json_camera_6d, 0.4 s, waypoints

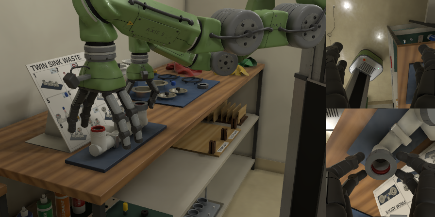R -81 -15 1322, -1 95 30, -95 8 -29, 53, tips 19 -35 146, 18 35 146, -18 35 146, -18 -35 146. L -121 47 767, 0 95 31, -82 -18 54, 126, tips 18 74 147, 18 -74 147, -18 -74 147, -18 74 147. Base. Camera 492, 0 -95 -31
{"right": {"position": [-0.081, -0.015, 1.322], "rotation": [0.299, 0.293, -0.908, -0.954, 0.083, -0.287], "gripper": 0.053, "thumb": [0.019, -0.035, 0.146], "index": [0.018, 0.035, 0.146], "middle": [-0.018, 0.035, 0.146], "ring": [-0.018, -0.035, 0.146]}, "left": {"position": [-0.121, 0.047, 0.767], "rotation": [-0.567, 0.250, -0.784, -0.823, -0.178, 0.539], "gripper": 0.126, "thumb": [0.018, 0.074, 0.147], "index": [0.018, -0.074, 0.147], "middle": [-0.018, -0.074, 0.147], "ring": [-0.018, 0.074, 0.147]}, "base": [0.000, 0.000, 0.000]}

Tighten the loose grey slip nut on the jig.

{"right": {"position": [-0.081, -0.014, 1.322], "rotation": [0.913, 0.127, -0.388, -0.408, 0.274, -0.871], "gripper": 0.054, "thumb": [0.019, -0.035, 0.147], "index": [0.018, 0.035, 0.146], "middle": [-0.018, 0.035, 0.147], "ring": [-0.018, -0.035, 0.146]}, "left": {"position": [-0.121, 0.047, 0.768], "rotation": [-0.567, 0.251, -0.784, -0.823, -0.178, 0.539], "gripper": 0.126, "thumb": [0.018, 0.074, 0.147], "index": [0.018, -0.074, 0.147], "middle": [-0.018, -0.074, 0.147], "ring": [-0.018, 0.074, 0.147]}, "base": [0.000, 0.000, 0.000]}
